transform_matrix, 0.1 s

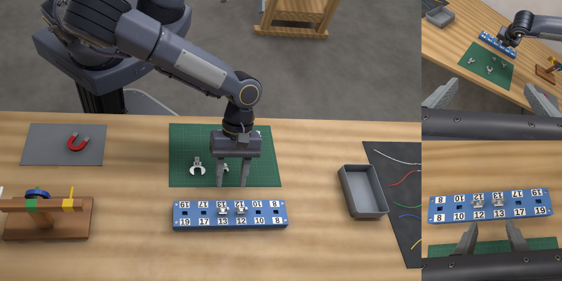R 617 -256 83, 34 -42 -84, -77 -64 1, 46. L 383 86 275, 52 -65 -56, -55 -75 36, 110. Camera 714 -632 806, -23 50 -83, 80 58 13
right matrix: 0.544 -0.766 0.342 0.617 -0.640 -0.642 -0.421 -0.256 0.542 0.010 -0.840 0.083; gripper: 0.046
left matrix: 0.653 -0.551 0.520 0.383 -0.120 -0.753 -0.647 0.086 0.748 0.360 -0.558 0.275; gripper: 0.110

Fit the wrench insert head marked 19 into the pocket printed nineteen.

right matrix: 0.594 -0.765 0.248 0.604 -0.700 -0.644 -0.310 -0.255 0.397 0.011 -0.918 0.081; gripper: 0.056
left matrix: 0.652 -0.551 0.520 0.383 -0.120 -0.753 -0.647 0.086 0.748 0.359 -0.557 0.275
